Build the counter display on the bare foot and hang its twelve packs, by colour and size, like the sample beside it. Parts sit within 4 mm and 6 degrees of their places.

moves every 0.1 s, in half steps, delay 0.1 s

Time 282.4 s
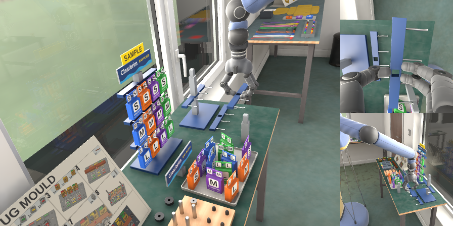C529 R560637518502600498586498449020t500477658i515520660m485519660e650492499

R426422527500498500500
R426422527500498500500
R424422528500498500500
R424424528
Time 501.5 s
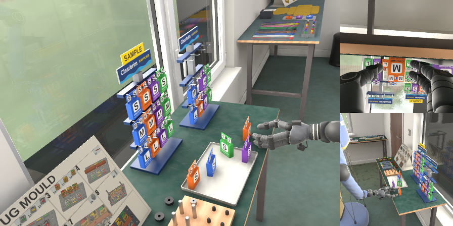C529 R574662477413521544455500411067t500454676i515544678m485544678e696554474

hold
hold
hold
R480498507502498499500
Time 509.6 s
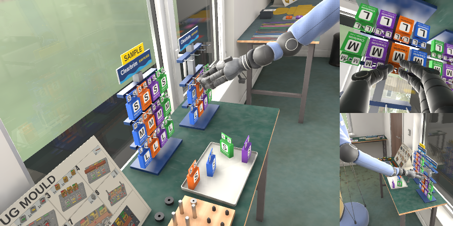C529 R525617523417542537467517407015t500481677i515518678m485518678e686515493

hold
hold
hold
hold
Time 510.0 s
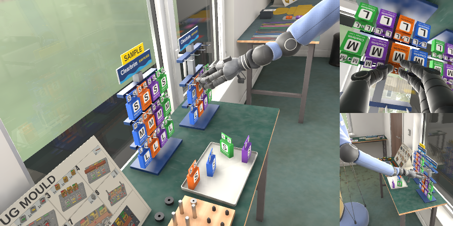C529 R525617523417542537467517407016t500480677i515519678m485518678e685515493

hold
hold
hold
hold
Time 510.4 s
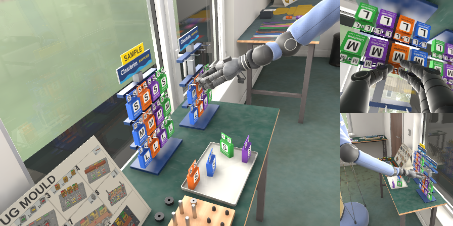C529 R525617523417542537467517407016t500480677i515519678m485518678e685515493

hold
hold
R530496481t500496500i500504500m500504500e519490499
R557498463500496497500t500499500i500501500m500501500
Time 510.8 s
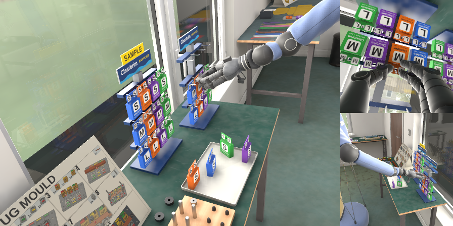C529 R526617522417542537467517407016t500480677i515519678m485518678e685515493

R553498454497478490500
R529502452496458481500t500502500i500498500
R509504454495446476500
R500506456495442472500
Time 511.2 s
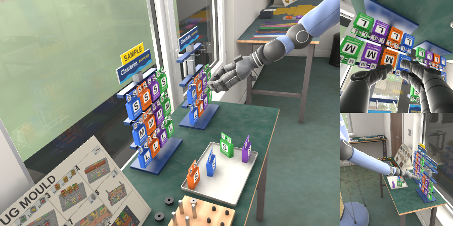C529 R535619513416551519489517402018t500479677i515519678m485520678e694509493

R497506455496442471500e458458518
R499504454498442470500e442462519
R498502452502442469500e430466519
R498502452506442471500e412468519
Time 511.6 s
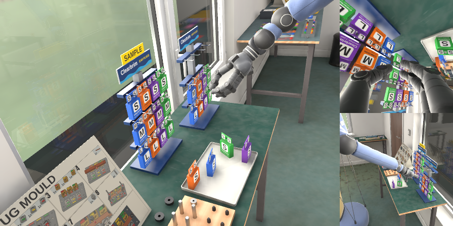C529 R536622503428568485533514407017t500480677i515519678m485519678e688501496

R496504451509442471500e397464518
R494504450512440472500
R494504450516442474500
R494504450518442474500
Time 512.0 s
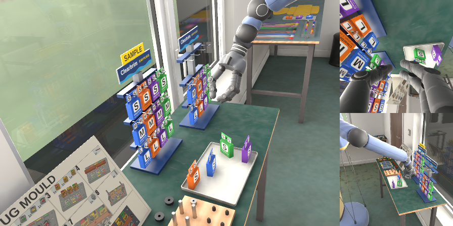C529 R536624492454581465571510430017t500480677i515519678m485519678e669493499

R494506447518442474500
R494504447520442476500e355452491
R495506449524442478500e367464483
R496504446526442481500e383482481
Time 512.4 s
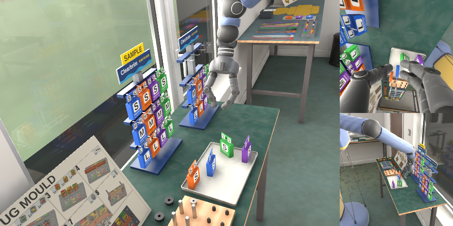C529 R536626481484592464594504467017t500480677i515519678m485519678e643484499

R498508442525442484500e396498479
R498508442526442488500e408500478
R498508442529442492500e412494477
R499508444530442493500e414488476
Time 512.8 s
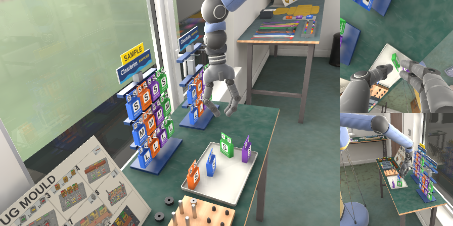C529 R536629470505598480599497510017t500480677i515519678m485519678e623481495

R499510444529444496500e434512476
R499516447526448498500
R500530463519464499500e468548486
R500538480510482497500e484554492
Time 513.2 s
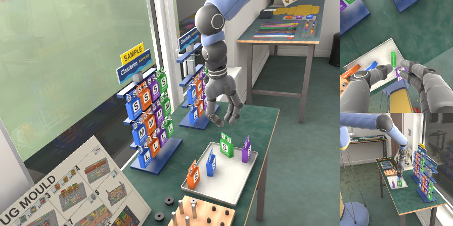C529 R536632460510599503588490547017t500480677i515519678m485519678e609481490

R503530490504494499500
hold
R499496496500500500500
R500496497
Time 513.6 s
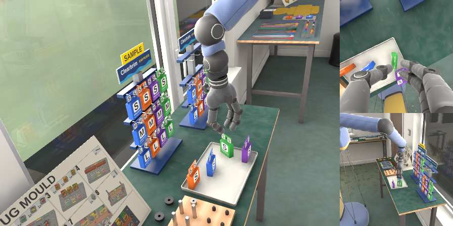C529 R536638459510599506585488551017t500480677i515519678m485519678e607488489

hold
hold
hold
R502518496
R503538493
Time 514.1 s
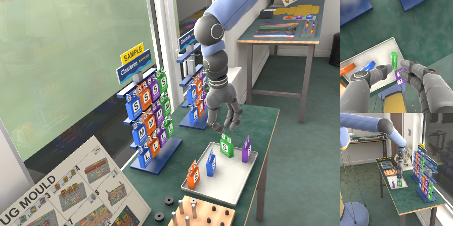C529 R536637459511599506585488551017t500480677i515519678m485519678e607488488

R503544493
R500536497
R500520497
hold
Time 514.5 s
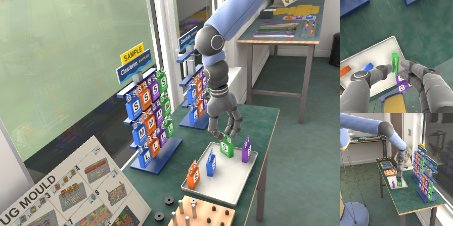C529 R537646459511599506585487551017t500480677i515519678m485519678e605494487

hold
Rt500504500i500497500m500497500
Rt500505500i500496500m500496500
Rt500505500i500496500m500496500
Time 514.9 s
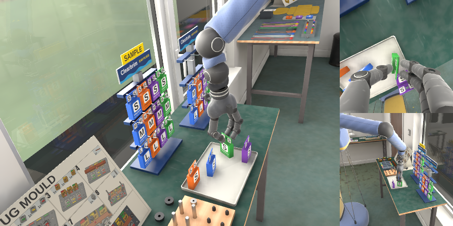C529 R537647459511599506585488551016t500480677i515518678m485519678e605494487

Rt500505500i500496500m500496500
Rt500505500i500496500m500496500
Rt500505500i500496500m500496500
Rt500505500i500496500m500496500
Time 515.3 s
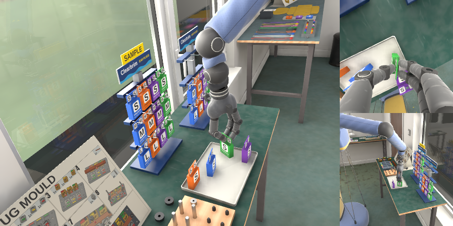C529 R537647459511599506585488551004t500487677i515513678m485514678e605494487

Rt500501500i500496500m500496500
Rt500501499i500499499m500499499
Rt500504498i500497499m500498499
Rt500508496i500496498m500496498
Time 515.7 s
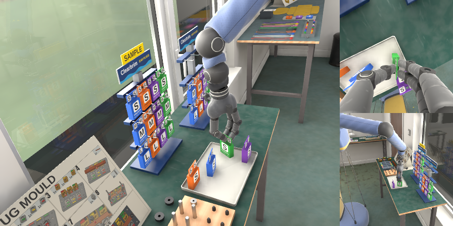C529 R537647459511599506585488551000t500489677i515511678m485511678e605494487

Rt500508496i500495498m500495498
R500494497
R500480497t500507497
R500464497m500495498
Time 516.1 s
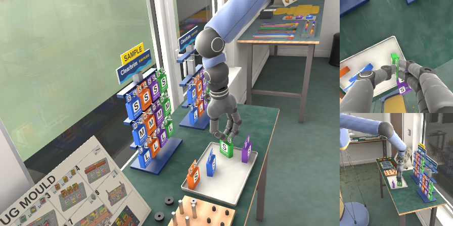C529 R537647459511599506585488551000t500490676i515511678m485511678e605494487

R500460497
R502466496
R502478499
hold
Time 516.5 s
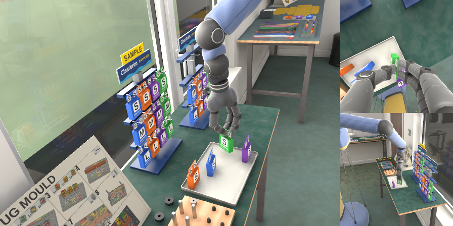C529 R537640458510599506585488551000t500490676i515511678m485511677e607490488

hold
hold
R519500516500522500500e520504508
R541500537500546497500
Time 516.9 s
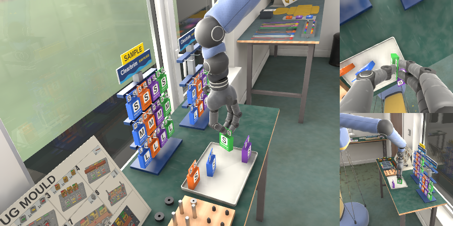C529 R537639459511599506585488551000t500490676i515511678m485511677e607490488

R552500549499558496500
R554502550499562496500
R555502552500564497500
R555502549500564497500
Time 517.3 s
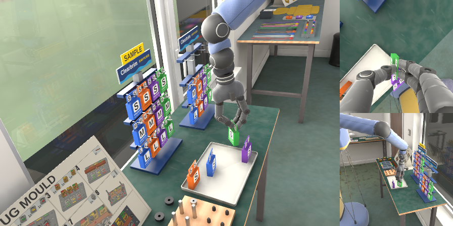C529 R547640469514599501598486513000t500490676i515511678m485511677e618492493

R554500550500564497500e562512514
R552502549501560494500
R541518537500544497500
R526534523500528497500
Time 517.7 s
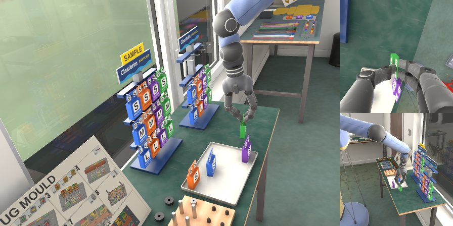C529 R558641480516599494593483466000t500490676i515511678m485511677e633494496

R510534507502514499500t500506498i500494498
R500528500
R498514497
R500500497500500500500
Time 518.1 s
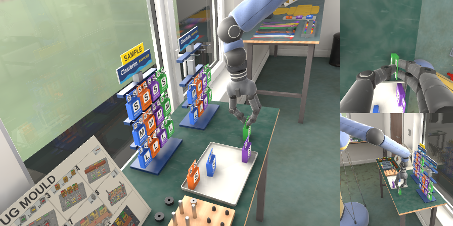C529 R562649483516598492587483454000t500490676i515511678m485511677e635499496

hold
hold
R500498497t500505498i500496498m500496499
Rt500502499i500499499m500499499
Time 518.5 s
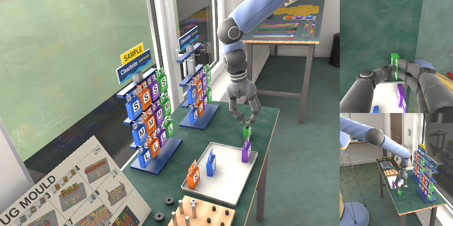C529 R562649483516598492587482454000t500490676i515510678m485511677e635499496

Rt500499500i500501500m500501500
Rt500498500i500502500m500502500
Rt500496500i500503500m500503500
Rt500495500i500504500m500504500
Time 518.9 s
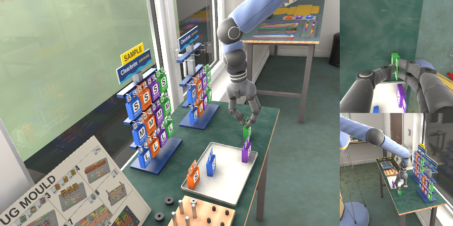C529 R562649483516598492587482454001t500489676i515512678m485513678e635499496

Rt500494500i500504500m500504500
Rm500502500
Rt500497500
hold
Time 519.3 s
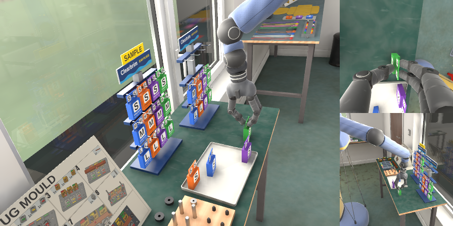C529 R562649483516598492587482454011t500483676i515516678m485517678e635500496

R502492496t500495500i500505500m500504500
R505468496499504506500t500487500i500513500m500513500
R509446496498510511500t500480500i500521500m500521500e551468513
R523452491497518520500t500477500i500523500m500523500e589468514
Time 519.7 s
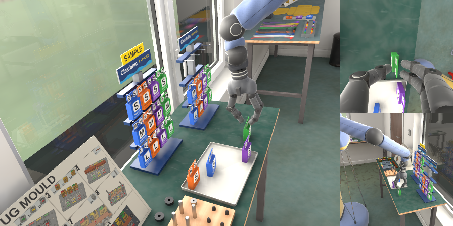C529 R562645483513599491586485452028t500474676i515524678m485524678e638498497

R530470483494528529500i500517500m500517500e629490511
R534480483493532535500e650506503
R535484484493534537500e660510493
R534486483491536539500
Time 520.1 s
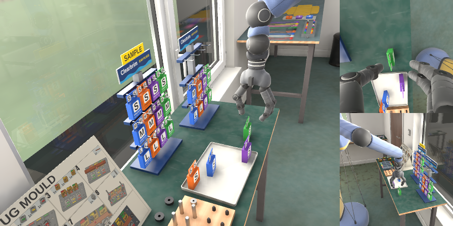C529 R568639480489599487576500436066t500455676i515544678m485544678e663494499

R538492480490538541500
R538500480491540546500
R534512483491542549500
R530522483491542549500
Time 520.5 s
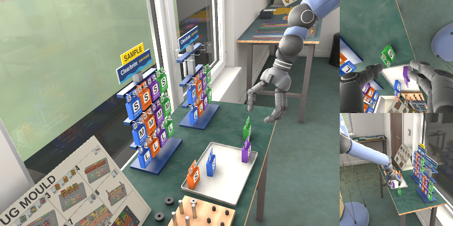C529 R575639476457590489552515416067t500454676i515544678m485544678e696497494

R523530488491540546500
R516534491492538543500
R509538496493538542500
R503538498493538542500e491560491
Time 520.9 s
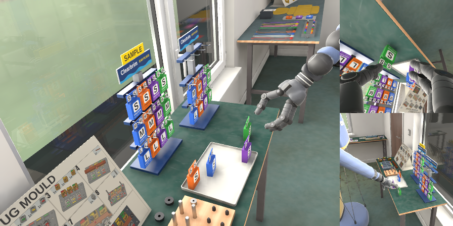C529 R578645475430572500520520404068t500454676i515544678m485544678e713503488

R500538497493538542500
R497538500496538542500
R494542499496538542500
R492542499493538542500
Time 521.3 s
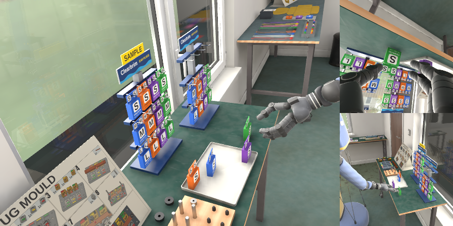C529 R577653476415549519488516402068t500454676i515544678m485544678e709519486

R492542499493540542500
R493538497495538538500
R495534496496532532500
R496520495500520520500
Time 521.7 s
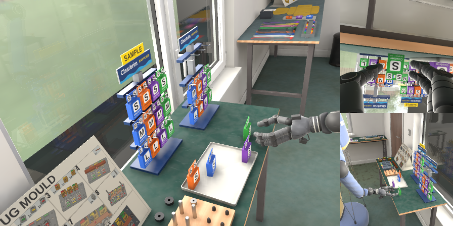C529 R575661477412526539460502408068t500454676i515544678m485544678e699545478

Re481534484
R500500497
hold
hold
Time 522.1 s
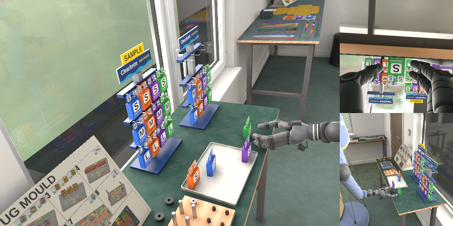C529 R575662477413521544455500411068t500454676i515544678m485544678e695554474

hold
hold
R484498509500494500500
R467498519500490500500
R459498522500492500500
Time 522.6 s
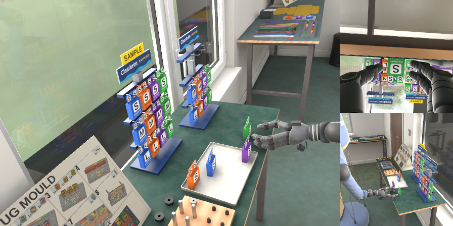C529 R573663477412521543456500410068t500454676i515544678m485544678e695554474

R466498515
R480496507500498500500
R493494500
hold
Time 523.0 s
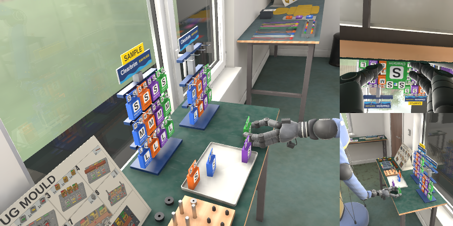C529 R566663481411521540459500409068t500454676i515544678m485544678e692553475

Rt500504500i500496500m500496500
Rt500505500i500495500m500495500
Rt500505500
Rt500505500i500495500m500495500
